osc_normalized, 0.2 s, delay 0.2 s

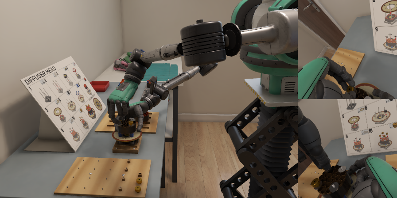R 528 96 878, 1 86 -51, 100 -1 1, 44, tips 18 7 125, 16 88 126, 6 44 72, -10 41 64, -21 39 58. L 549 136 933, 1 -1 -100, -58 -82 0, 7, tips 16 -34 124, 24 -55 125, 5 -57 124, -10 -43 56, -22 -42 51. Base. Camera 372 929 1296, 9 -94 -34, -100 -8 -2

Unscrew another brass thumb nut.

[0.000, 0.000, 0.000, 0.000, 0.000, 0.000, 0.09, 0.000, 0.000, 0.000, 0.000, 0.000, 0.000, 0.000, 0.000, 0.000, 0.000, 0.000, 0.000, 0.000, 0.000, 0.000, 0.000, 0.000, 0.000, -0.003, 0.002, 0.682, 1.00, 0.000, 0.000, 0.000, 0.000, 0.000, 0.000, 0.000, 0.000, 0.000, 0.000, 0.000, 0.000, 0.000, 0.000, 0.000, 0.000, 0.000, 0.000]
